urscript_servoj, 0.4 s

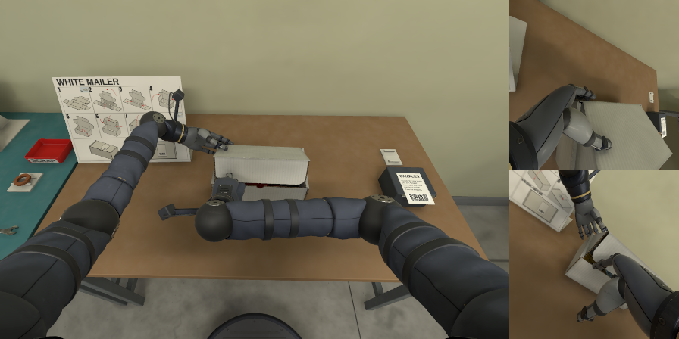R joints 51 6 -88 104 3 -100 91, 451 81 920, 18 0 -98, 98 -5 18, 95, tips 15 -9 124, 23 98 127, 7 104 125, -10 41 66, -21 39 60. L joints 47 16 -26 48 79 -72 40, 649 91 934, -31 -90 -29, -75 5 65, 90, tips 17 5 124, 24 -98 125, 7 -102 125, -10 -114 118, -38 -123 85. Torso joints 778. Base. Head 0 52. Camera 126 0 1483, 62 0 -79, 0 -100 0
servoj([0.8829, 0.1004, -1.5376, 1.8188, 0.0603, -1.7514, 1.5880]) # right
rq_move(3) # right
set_thumb([0.015, -0.009, 0.124]) # right
set_index([0.023, 0.098, 0.127]) # right
set_middle([0.007, 0.104, 0.125]) # right
set_ring([-0.010, 0.041, 0.066]) # right
set_little([-0.021, 0.039, 0.060]) # right
servoj([0.8127, 0.2842, -0.4600, 0.8384, 1.3816, -1.2529, 0.6976]) # left
rq_move(15) # left
set_thumb([0.017, 0.005, 0.124]) # left
set_index([0.024, -0.098, 0.125]) # left
set_middle([0.007, -0.102, 0.125]) # left
set_ring([-0.010, -0.114, 0.118]) # left
set_little([-0.038, -0.123, 0.085]) # left
set_torso([0.778])
set_base([0.000, 0.000, 0.0000])
set_head([0.0003, 0.9075])

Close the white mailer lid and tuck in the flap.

servoj([0.9019, 0.1006, -1.4335, 1.7642, 0.2132, -1.7143, 1.5048]) # right
rq_move(0) # right
set_index([0.023, 0.104, 0.125]) # right
set_middle([0.008, 0.109, 0.124]) # right
servoj([0.8093, 0.2838, -0.4600, 0.8435, 1.3818, -1.2515, 0.6976]) # left
rq_move(22) # left
set_thumb([0.015, 0.005, 0.125]) # left
set_middle([0.007, -0.097, 0.125]) # left
set_ring([-0.013, -0.112, 0.120]) # left
set_base([0.000, 0.000, -0.0002])
set_head([0.0032, 0.9048])
